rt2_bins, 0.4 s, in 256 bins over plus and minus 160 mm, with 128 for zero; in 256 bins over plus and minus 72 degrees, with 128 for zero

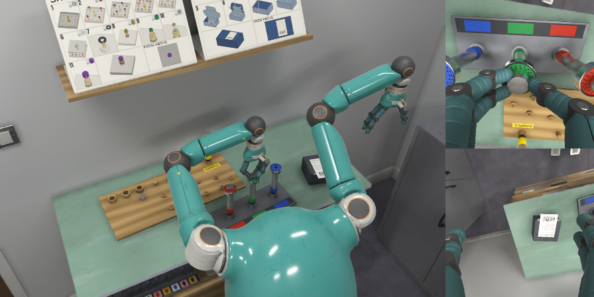R 341 -490 405, 0 0 -100, 0 100 0, 126, tips 0 -75 146, 12 74 147, -12 74 147. L 427 -35 197, 0 -1 -100, -27 96 -1, 17, tips 0 17 145, 12 -16 146, -12 -17 146. Base. Camera -671 374 1376, 72 -19 -67, -26 -96 -1

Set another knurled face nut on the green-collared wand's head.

0 128 128 128 128 128 128 0 128 128 128 128 128 128 128 128 128 128 128 128 128 128 151 207 128 140 132 128 118 131 128 118 131 128 128 128
